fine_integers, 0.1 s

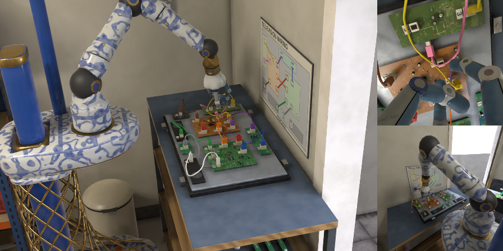R 562 84 96, 15 10 -98, 70 -71 4, 33, tips 0 28 102, 20 11 146, -20 11 147. Base. Camera 107 -1742 1053, 15 86 -49, 98 -21 -6
56230,8439,9641,-28663,-11742,-2721,3325,0,2806,10250,1995,1139,14648,-1990,1124,14662,0,0,0

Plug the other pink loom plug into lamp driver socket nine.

56060,8622,9623,-26740,-15336,-3192,3333,0,2812,10244,2007,1141,14643,-1913,1074,14660,8,-3,-1
